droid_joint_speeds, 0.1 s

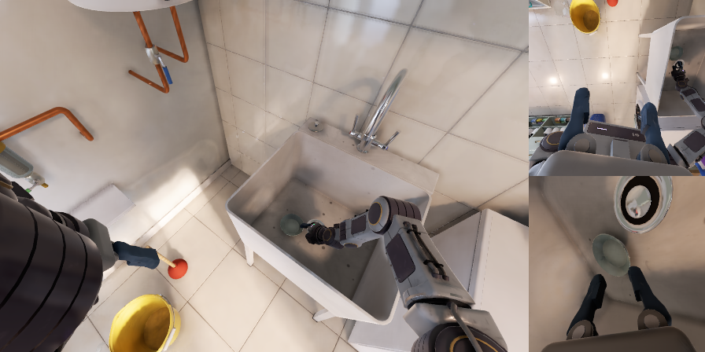R joints 75 43 18 78 -20 22 36, 393 -375 643, 58 2 -81, -81 -4 -58, 32. L joints 165 -11 32 71 61 -91 -28, 359 80 1218, 0 0 -100, 0 -100 0, 72. Torso joints 454. Base. Camera 220 -42 1488, 49 -33 -81, -57 -82 0

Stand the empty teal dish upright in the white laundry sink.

[1.12, 0.45, -0.41, 0.93, 0.29, 0.05, -0.32, 0.35, 0.00, 0.00, 0.00, 0.00, 0.00, 0.00, 0.00, 0.00, 0.000, 0.000, 0.000, 0.00]
